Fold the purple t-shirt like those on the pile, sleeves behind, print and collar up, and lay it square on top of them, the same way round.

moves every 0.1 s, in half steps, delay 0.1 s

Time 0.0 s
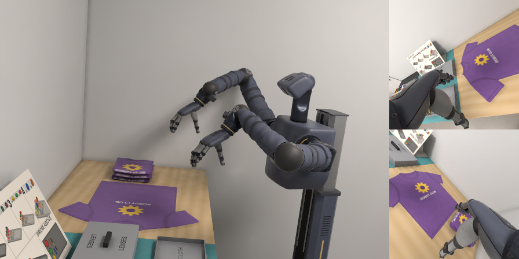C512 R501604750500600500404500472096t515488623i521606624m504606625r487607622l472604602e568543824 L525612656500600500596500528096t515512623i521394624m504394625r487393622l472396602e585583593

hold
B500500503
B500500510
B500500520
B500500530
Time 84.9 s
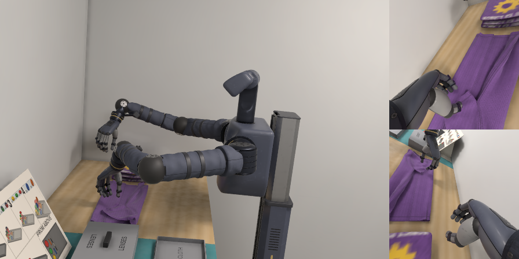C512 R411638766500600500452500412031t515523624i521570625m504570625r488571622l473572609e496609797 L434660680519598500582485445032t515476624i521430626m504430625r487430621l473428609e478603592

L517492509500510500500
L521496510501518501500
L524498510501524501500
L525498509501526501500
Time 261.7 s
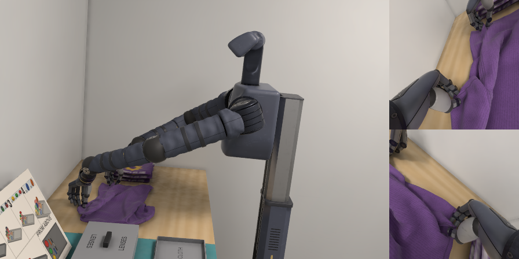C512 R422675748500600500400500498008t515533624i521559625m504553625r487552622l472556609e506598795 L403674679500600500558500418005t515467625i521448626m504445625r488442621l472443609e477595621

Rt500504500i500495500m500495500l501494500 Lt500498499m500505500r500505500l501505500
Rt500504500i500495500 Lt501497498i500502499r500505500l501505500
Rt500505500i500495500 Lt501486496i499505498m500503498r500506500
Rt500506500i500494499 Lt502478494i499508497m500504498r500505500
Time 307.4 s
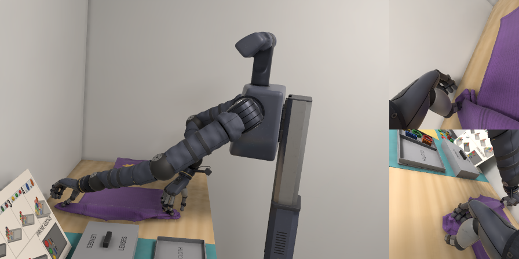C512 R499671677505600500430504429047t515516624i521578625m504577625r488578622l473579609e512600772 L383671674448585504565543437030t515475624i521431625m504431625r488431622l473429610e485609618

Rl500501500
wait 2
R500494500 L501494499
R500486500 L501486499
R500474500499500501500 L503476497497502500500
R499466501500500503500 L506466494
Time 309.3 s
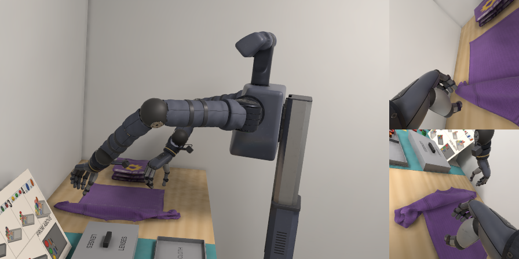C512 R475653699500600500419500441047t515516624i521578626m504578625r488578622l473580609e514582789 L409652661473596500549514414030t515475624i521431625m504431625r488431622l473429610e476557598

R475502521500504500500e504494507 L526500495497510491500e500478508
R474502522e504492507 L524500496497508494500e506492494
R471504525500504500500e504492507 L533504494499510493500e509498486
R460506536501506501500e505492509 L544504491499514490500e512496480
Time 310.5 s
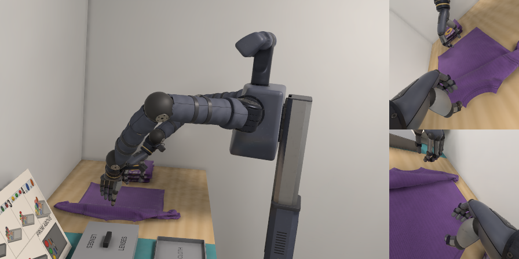C512 R447661724500600500412500453047t515516624i521578626m504578625r488578622l473580609e515578792 L439659655495600500519501402030t515475624i521431625m504431625r488431622l473429610e479553591

R474516522501504501500 L527518499500510494500e504522490
R484512515 L518510499500506497500
R491506508 L511504500500504497500
R497504503
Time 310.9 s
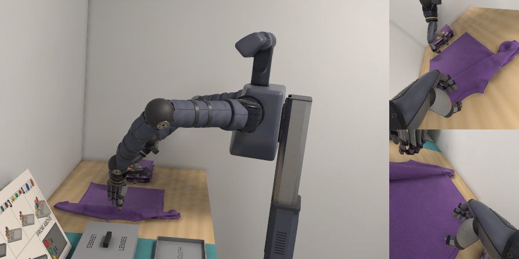C512 R441665729500600500410500456047t515516624i521578626m504578625r488578622l473580609e513580790 L445663655499600500511500401030t515475624i521431625m504431625r488431622l473429610e480557589

hold
hold
R500504500 L500504500
R501508501 L500510500e503516494
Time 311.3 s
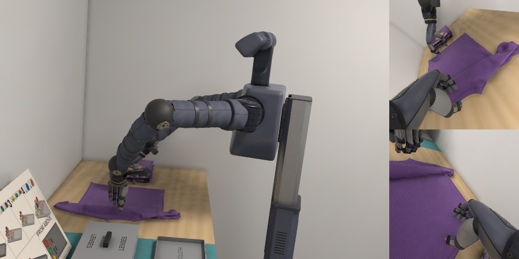C512 R441665729500600500410500456047t515516624i521578626m504578625r488578622l473580609e513580790 L446663655500600500511500401030t515475624i521431625m504431625r488431622l473429610e480557589

R500512500e503506500 L500518500e503526494
R500516500 L500524500500502500500
R500518500 L499524501
R499522501 L501526501500502500500
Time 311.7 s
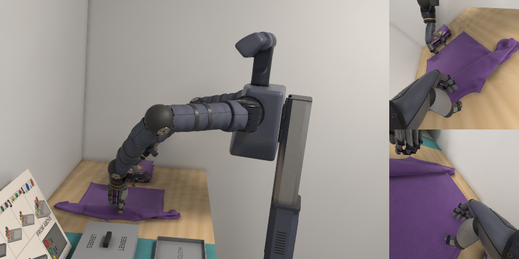C512 R441668729500600500410500456047t515516624i521578626m504578625r488578622l473580609e513581789 L446667655500600500510500400030t515475624i521431625m504431625r488431622l473429610e480562588

R499518501 L500524503
R500518500 L501526501500502500500
R500514500 L500518500
R500510500 L500512500501502501500
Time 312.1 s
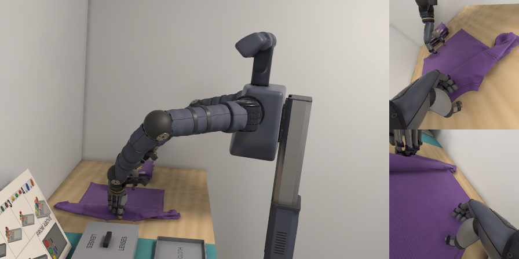C512 R440673730500600500410500456047t515516624i521578626m504578625r488578622l473580609e513584788 L446672655500600500508500400030t515475624i521431625m504431625r488431622l473429610e480566590

R500504500 L500506500
L501502501500500500500
hold
hold
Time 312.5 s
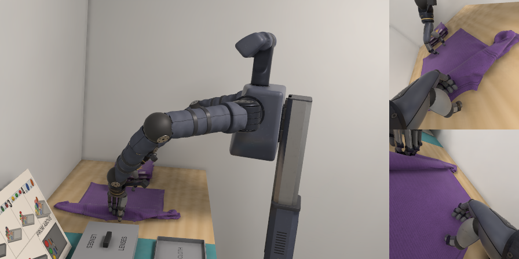C512 R440673729500600500410500456047t515516624i521578626m504578625r488578622l473580609e513585787 L446674656500600500508500400030t515475624i521431625m504431625r488431622l473429610e480568590

hold
R500502500 L500502500
R500506500
R500506500 L500502500
R500506500 L500504500
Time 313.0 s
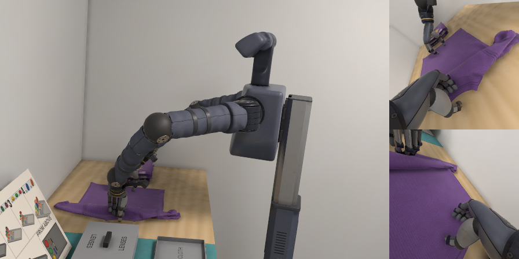C512 R440674729500600500410500456047t515516624i521578626m504578625r488578622l473580609e513585787 L446674656500600500508500400030t515475624i521431625m504431625r488431622l473429610e480568590

R500506500 L500506500
R501508501 L501506499
R501508501
L499504499
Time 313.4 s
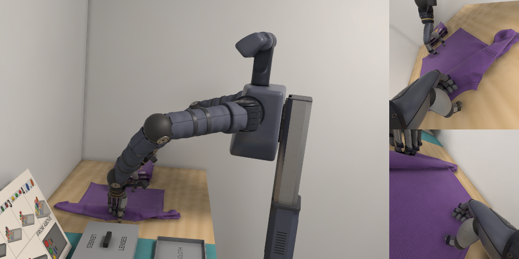C512 R440675729499600500410499456047t515516624i521578626m504577625r488578622l473580609e513586787 L446675656500600500508500400030t515475624i521431625m504431625r488431622l473429610e480569590

Li500501500
hold
L500506500
Rm500501501
L499504499
Rt499501501 Li500500501m500500501
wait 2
L499506499t500496500i500505500m500504500r500505500l500504500
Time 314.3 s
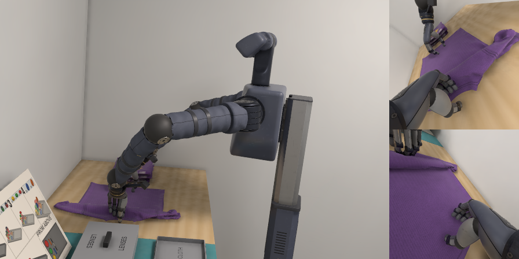C512 R440675729499600500410499456046t515516625i521578626m504578626r488578622l473580609e513586787 L446675656500600501508501400029t515475624i521431626m504431626r488431622l473429610e480570590

Li500507500m500506500
Lt500496500r500506500l500505500
Rm499501500 Lt500496500i500507499m500506499r500506500l500505500
Rt499500499i500500499 Lt500496500i500507499m500506499r500505500l500506500
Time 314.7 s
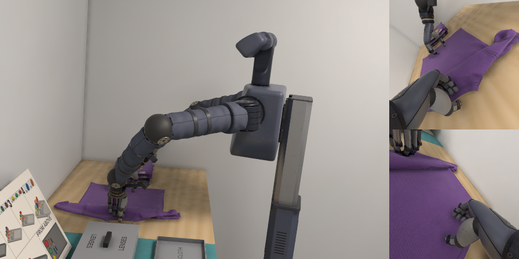C512 R440675729500600500410500456046t515516625i521578626m504578626r488578622l473580609e513586787 L446675656500600501508501400018t515471624i521438626m504437625r488437622l473434610e480570590

Lt500496500i500507500m500505500r500506500l500506500
Rt500500499m500501500 Lt500496500i500505500m500504500r500506500l500506500
Lt500496500i500505500m500504500r500506500l500506500
Lt500496500i500506500m500505500r500506500l500506499
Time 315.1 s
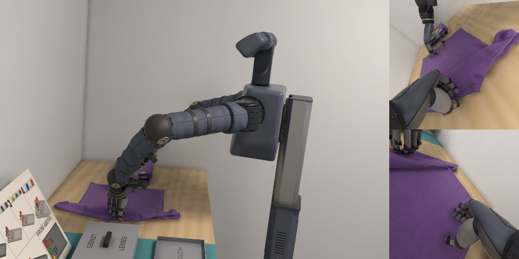C512 R440675729500600500410500456047t515516624i521578625m504578625r488578622l473580609e513586787 L446675656500600501508501400008t515467624i521444626m504443625r488444622l473441610e480570590

Ri500500501 Lt500496500i500505500r500506500l500506499
Lt500496500i500507499m500505500r500506500l500506500
Rt500500501 Lt500495500i500506498m500505500r500505499
Lt500495500m500505500l500504500
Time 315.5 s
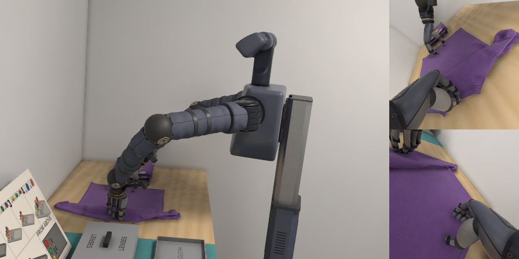C512 R440675729499600500410499456047t515516624i521578625m504578625r488578622l473580609e513586787 L446675656500600501508501400000t515463624i521450625m504448625r487451622l472448609e480570590

Rm501501501 L500508500t500495500m500505500
L499508499t500493500
R500508500 Lt500492499
L499506499t500491499
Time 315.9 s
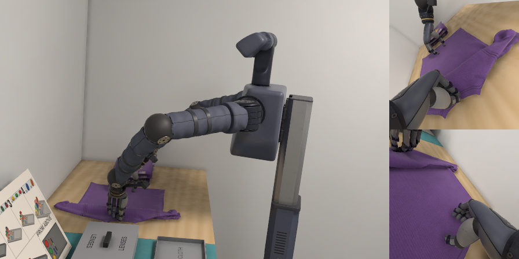C512 R440675730499600500410499456046t515516625i521578626m504578626r488578622l473580609e513586787 L446675656500600500508500400000t515461626i521452625m504453625r487453621l472451609e480569590

Lt501489496i499505498m500502499
Lt502482492i499509496m501504497
Rm500501500 Lt503474490i498513495m501506497
hold
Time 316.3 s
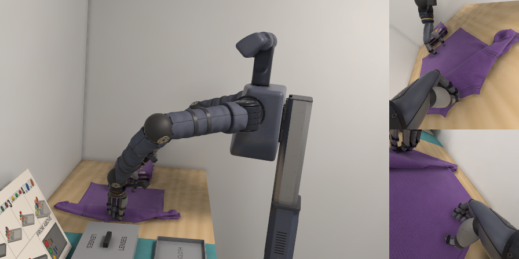C512 R440675729499600500410500456047t515516625i521578626m504578626r488578622l473580609e513586787 L446675656500600500508500400000t514459625i521452625m504454625r487453621l472451609e480569590

Lt503475491
Rt500499499
Rm499501500
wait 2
L499500499
L497496494
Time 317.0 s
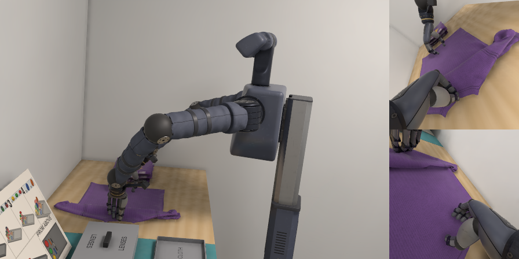C512 R440675729499600500410499456047t515515624i521578625m504578625r488578622l473580609e513586787 L446675656500600500508500400000t513458625i517450625m504454625r487453621l472451609e480569590

Rt501500501m500500501 L496488490
L495482486
Rt501501501 L493486481500502500500e512498480
L492494477e513506482
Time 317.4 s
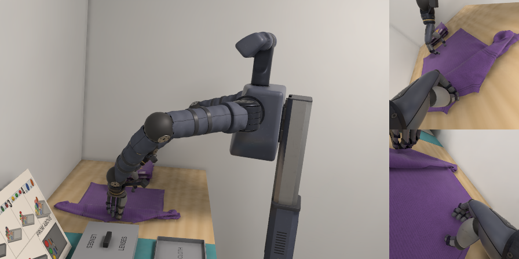C512 R440675729499600500410499456047t515515624i521577625m504577625r488578622l473580609e513586787 L445672654500600500508500400000t513458625i517449625m504454626r487453621l472451609e481567589

Rm500501500 L492500472e513510482
L488500470t502499499i504500500m500496500r500496500l500496500e509504489
L491504467499502499500e510504488
L489500469
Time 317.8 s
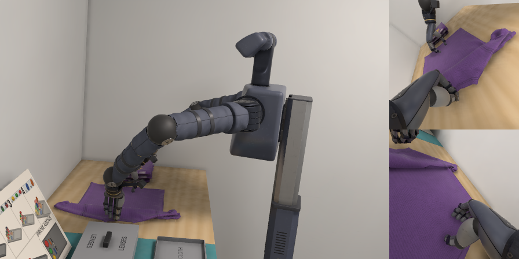C512 R440675729500600500410500456047t515516625i521578626m504578625r488578622l473580609e513586787 L444672648500600500507500400000t514458625i518449626m504453626r487453621l472451609e483569585

R501508501 L492504466t501494498i500504499m500500499
L489502469t501495499i500503499
L492502477
Rm501501501 L495502486t501497499m500500501
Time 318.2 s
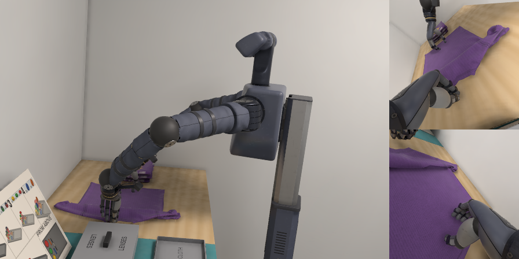C512 R440675729500600500410500456047t515516625i521578626m504578625r488578622l473580609e513586787 L442672641500600500506500400000t515458625i521448626m504450625r487449621l472447609e485570582

Rm501501500 Lt501497499
L499500499t501497499i499500500m500499500
Ri500500499 L499500499500502500500t501497499i500499500
Rt500501499
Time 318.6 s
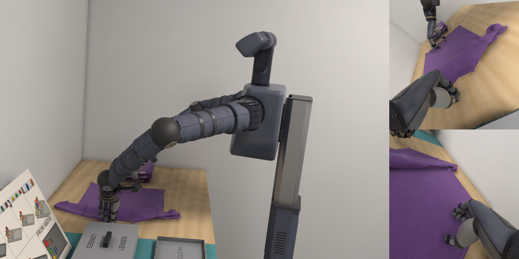C512 R440675729500600500410500456047t515516625i521578626m505578625r488578622l473580609e513586787 L441672639500600500506500400000t514460625i521451625m504450626r487449621l472447609e486570582

Lt501496499m500501500
Lt501496498m500501500
hold
Ri500500501m499501501 L499502501t501496499
Lt501495499
